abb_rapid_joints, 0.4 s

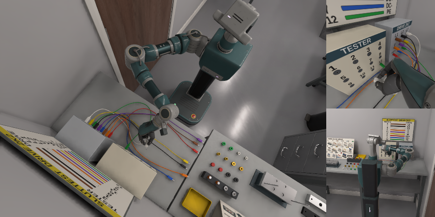R joints 99 34 -93 102 -130 88 -38, 651 -72 129, 49 34 -81, 50 -87 -6, 0, tips 16 35 124, 16 56 125, 7 45 63, -10 43 56, -22 42 51. Torso joints 597. Base. Camera 704 -1 1003, -28 -11 -95, -55 84 6
MoveAbsJ [98.9,34.0,-93.2,101.8,-129.7,88.5,-38.2], vmax, fine, tool0;
g_MoveTo 0.3;
Set_thumb [15.7,35.4,123.8];
Set_index [16.2,56.5,125.4];
Set_middle [6.5,45.0,62.7];
Set_ring [-9.7,43.2,55.7];
Set_little [-21.9,41.6,51.1];
Set_torso [596.5];
Set_base [0.0,0.0,0.0];

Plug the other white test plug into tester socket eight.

MoveAbsJ [99.8,31.5,-93.5,93.1,-126.3,101.5,-27.5], vmax, fine, tool0;
g_MoveTo 0.0;
Set_thumb [18.6,62.0,112.8];
Set_index [21.0,30.4,113.1];
Set_middle [6.5,44.7,62.8];
Set_ring [-9.8,43.5,55.4];
Set_little [-21.3,40.8,51.5];
Set_torso [597.6];
Set_base [-0.1,0.0,0.0];
